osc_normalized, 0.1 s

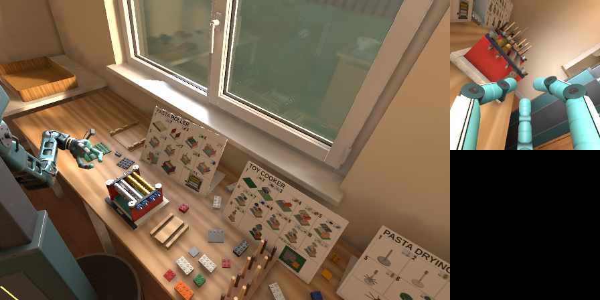R 338 -174 138, -86 -51 0, -47 80 38, 29, tips 0 -23 152, 19 11 152, -20 11 152. Base. Camera -568 -371 918, 69 -32 -64, -34 -93 10

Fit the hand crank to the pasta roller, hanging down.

done
